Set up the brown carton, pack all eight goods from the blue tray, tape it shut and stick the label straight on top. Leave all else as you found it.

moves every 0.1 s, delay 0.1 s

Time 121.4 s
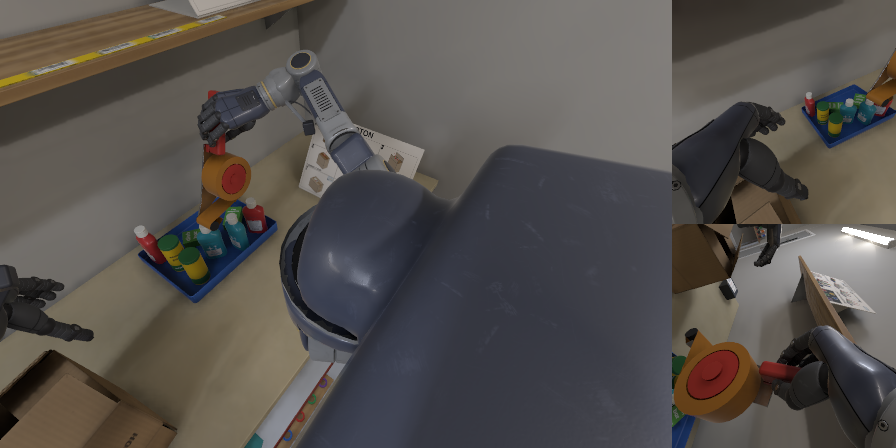C547 R435595402432572514447464423016t515532623i521563625m504564624r488565622l472562610e516588352 L399607306521590537576509436091t515506625i521400625m504401626r488400622l472400605e407597197 E430547

R497493492507482500500
R498493493506485500500
hold
hold
R502498497
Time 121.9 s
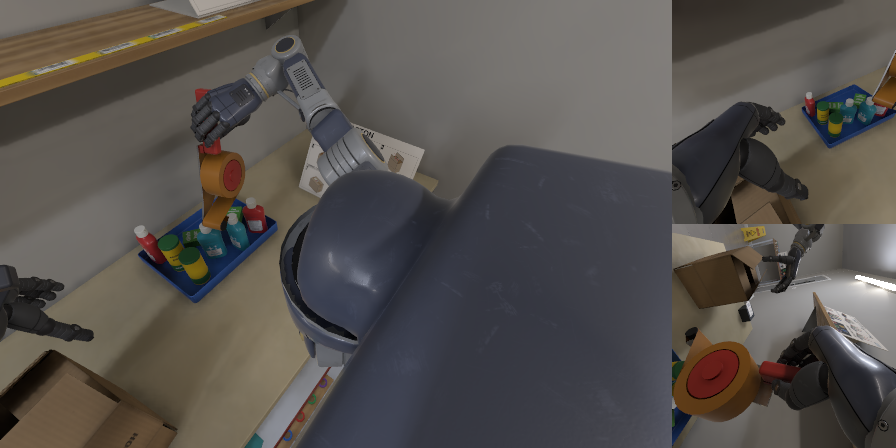C547 R433593399430571505466472410016t515533623i521563625m504564624r488565622l472562610e508578356 L399607306521590537576509436091t515506625i521400625m504401626r488400622l472400605e407597197 E430547

hold
hold
hold
hold
R501498497500500499500 L500499497
hold
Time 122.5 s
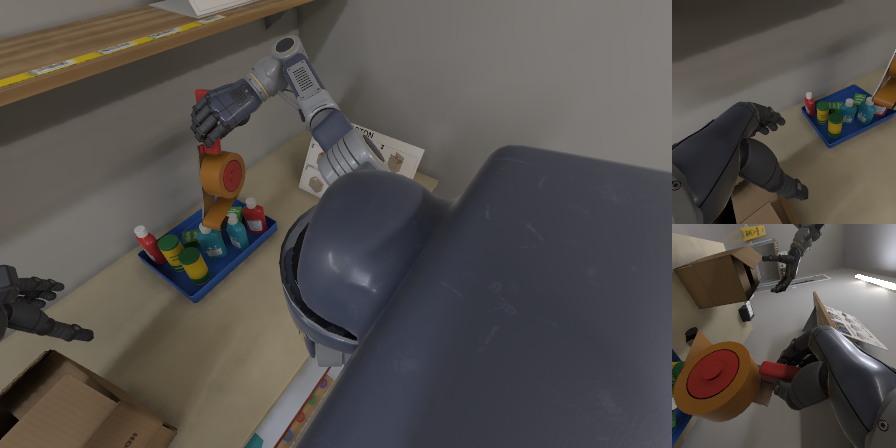C547 R433593399430571505466472410016t515533623i521563625m504564624r488565622l472562610e507578356 L399607306521590537576509436091t515506625i521400625m504401626r488400622l472400605e407597197 E430547

L501499497
Rt503532485r500496499
hold
hold
L501499498 B501505499
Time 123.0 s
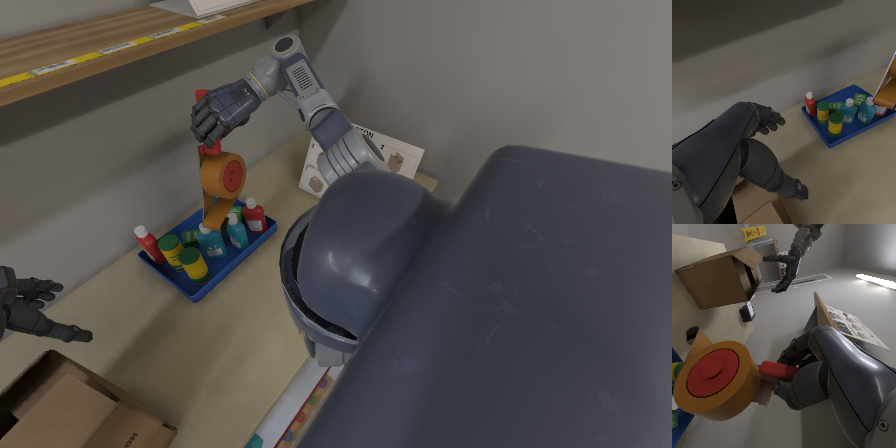C547 R433593399431572505466473410016t516532623i521563625m504564624r487564622l472562609e507578356 L399607306521590537576509436091t515506625i521400625m504401626r488400622l472400605e407597197 E430547

R501498497 B502515498
B503527496
B504538494
B506547492
B507555491
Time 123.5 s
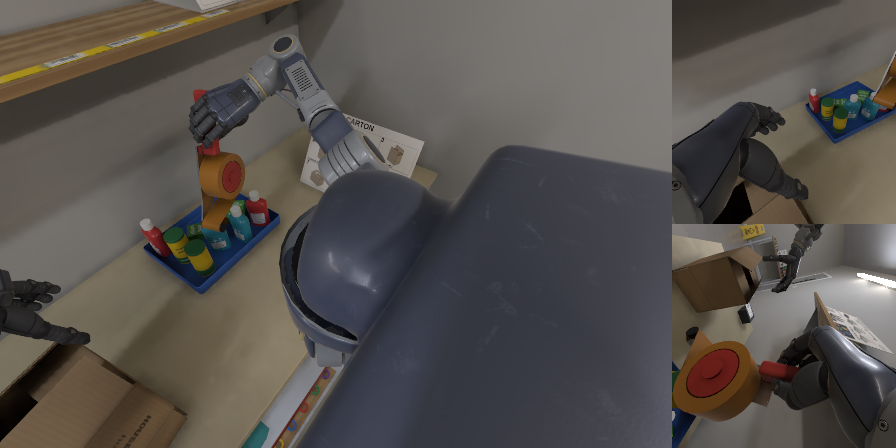C548 R432593398431572504466472410016t516532623i521563625m504564624r487564622l472562609e507578353 L398607304521591537576509436091t515506625i521400625m504401626r488400622l472400605e406597194 E430547

B507560490
B508563489
B509564489
B508563489
B507560490
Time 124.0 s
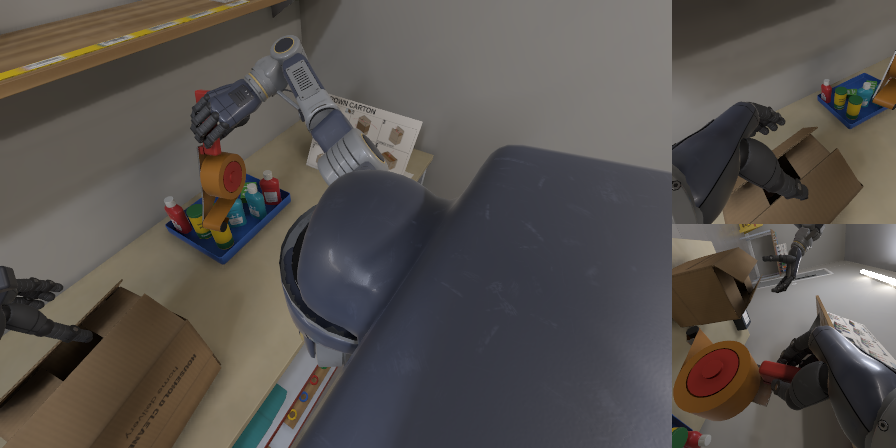C547 R433593399431572505466473410016t516532623i521563625m504564624r487564622l472562609e508578359 L399607306521590537576509436091t515506625i521400625m504401626r488400622l472400605e408597200 E430547

B507556491
B506549492
B505540493
B504530495
B502519497
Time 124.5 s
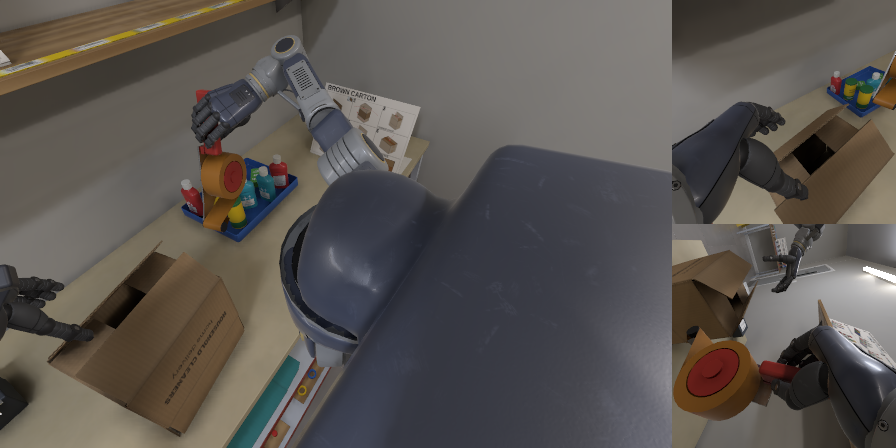C547 R434593400431572505466473410016t516532623i521563625m504564624r487564622l472562609e509578360 L399607307521590538576509436091t515506625i521400625m504401626r488400622l472400605e408597201 E430547

hold
hold
hold
hold
hold
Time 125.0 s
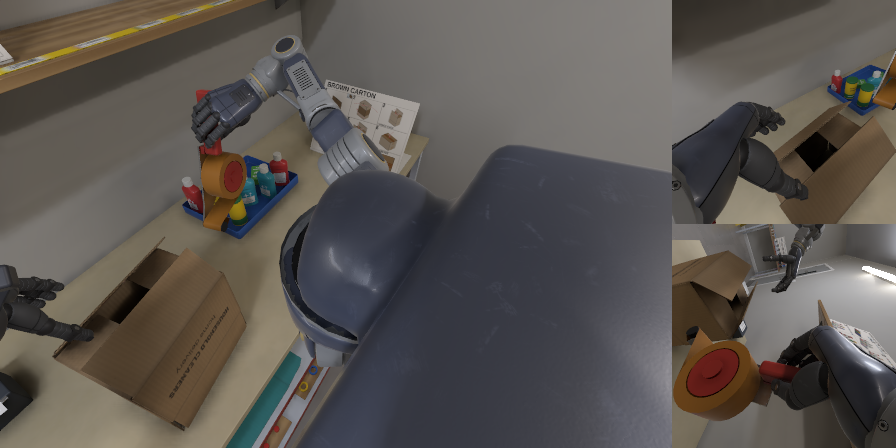C547 R433593399431572504466472410016t516532623i521563625m504564624r487564622l472562609e507578355 L399607306521591537576509436091t515506625i521400625m504401626r488400622l472400605e406597197 E430547

hold
hold
hold
hold
Rt501532485m500493498l502499499
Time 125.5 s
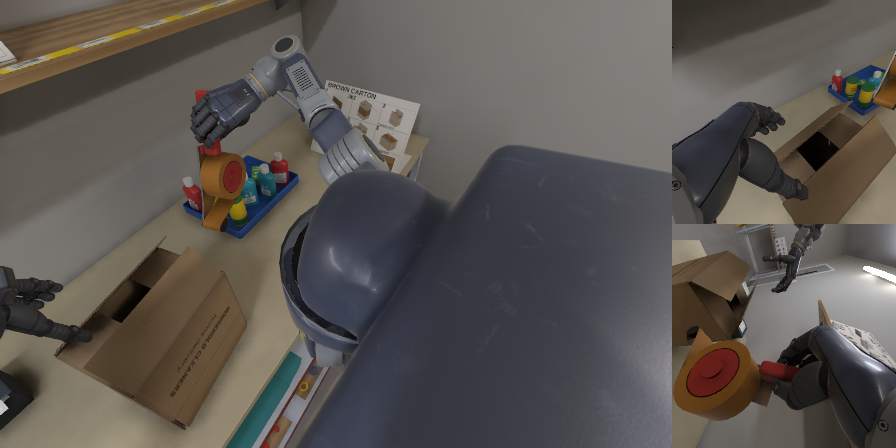C547 R433593399431572505466473410016t516532623i521563625m504564624r487564622l472562609e508578357 L399607306521590537576509436091t515506625i521400625m504401626r488400622l472400605e407597198 E430547

E502501
E519502
E548503
E582505
E608506
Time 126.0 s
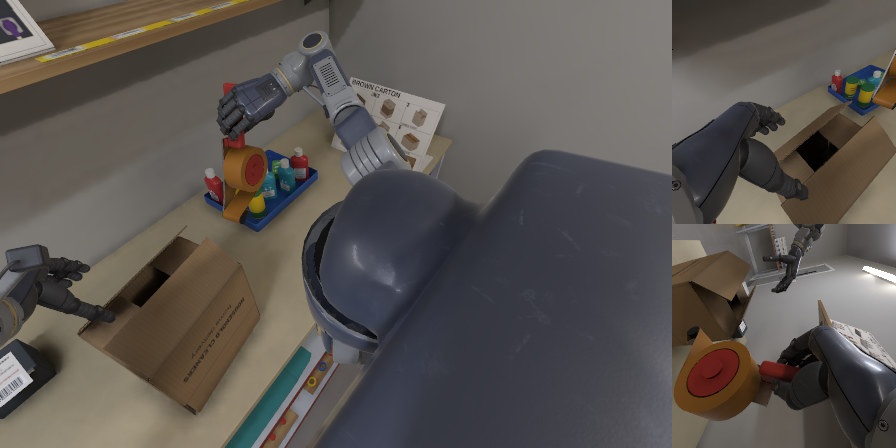C548 R453593406432572513455473415016t516532623i521563625m504564624r487564622l473562609e522578354 L408607317525590535568509428091t515506625i521400625m504401626r488400622l472400605e403597208 E437548

E618507
E609507
E582505
hold
Rl500499500
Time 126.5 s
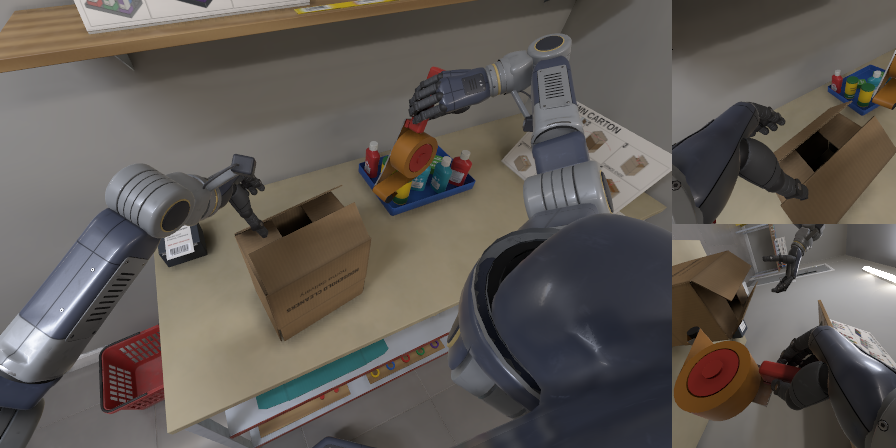C550 R552592404449572547417473451016t516532623i521563625m504564624r487564622l473562609e583577325 L467606352539591516520509402091t515506625i521400625m504401626r488400622l472400605e406596263 E468550

hold
hold
hold
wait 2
R490514491501501502500 L498521497
R482530485502501503500 L498541496t500497500i500503500m500503500r500503500l500502501
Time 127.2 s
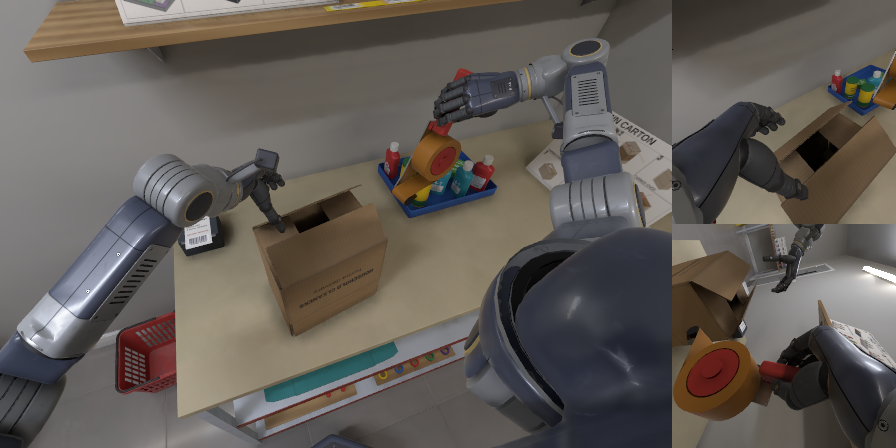C550 R559593402450572549415473455016t516532623i521563625m504564624r487564622l472562609e587577321 L472607354540590515516509402091t515506625i521400625m504401626r488400622l472400605e407596267 E471550

R479537482502502504500 L499543495t500491502i499505501m500502500
R481532483502502503500 L500535496t500498500i500503500m500502500l500502501e503515488
R488519488501501502500 L500531497t500498500i500504500m500504500r500504500l500504502
R494505494500500502500 L500528497t500494499i500507500m500509500r500508500l500507503
R489501492498500505500 L500525497t499501500i499500500m500499500r500505500
